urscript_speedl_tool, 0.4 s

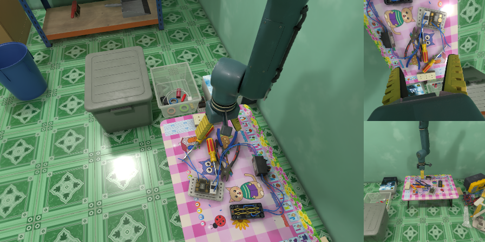R 97 592 383, 0 100 0, -97 0 -25, 92. Base. Camera 1049, -2 81 58, 100 2 0

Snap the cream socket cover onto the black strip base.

speedl(in_tool([0.001, 0.001, 0.091, 0.00, 0.00, 0.00]), a=5)
rq_move(0)
set_base([0.000, 0.000, 0.000])
